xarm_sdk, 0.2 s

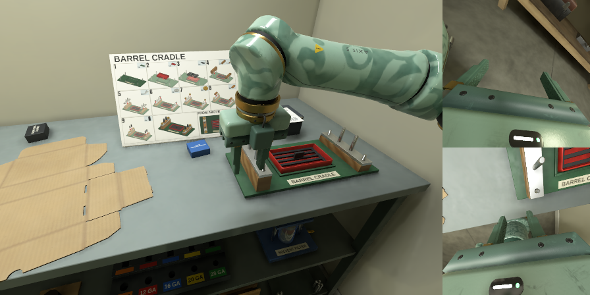R 518 -153 974, 9 -1 -100, 0 -100 1, 42. L -113 357 383, -86 -8 -51, -27 91 31, 110. Base. Head -14 34. Camera 225 -22 1233, 80 -20 -56, -25 -97 0
right.set_servo_cartesian([518.2, -152.6, 974.3, 179.2, -5.4, 0.2])
right.set_gripper_position(328)
left.set_servo_cartesian([-112.6, 357.2, 383.3, 148.7, -53.5, -137.6])
left.set_gripper_position(850)
base.move(0.0, 0.0, 0.0)
head.move(-14.2, 34.3)

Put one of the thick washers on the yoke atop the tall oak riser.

right.set_servo_cartesian([499.4, -83.0, 974.0, 179.6, -4.3, 0.2])
base.move(-0.2, -0.2, 0.0)
